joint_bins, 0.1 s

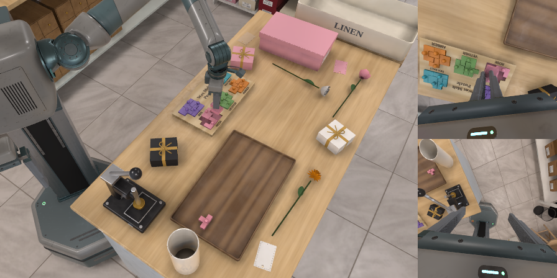R joints 119 15 -85 93 -61 100 -99, 520 2 402, 0 0 -100, 0 -100 0, 128. L joints 46 118 -75 115 98 -60 53, 247 678 81, -1 0 -100, 81 -58 -1, 12. Torso joints 766. Base. Camera 1048 244 1142, -51 25 -82, 45 89 0

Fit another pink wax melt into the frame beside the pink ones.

128 128 128 128 128 128 128 255 128 127 127 128 127 130 128 14 128 128 128 128
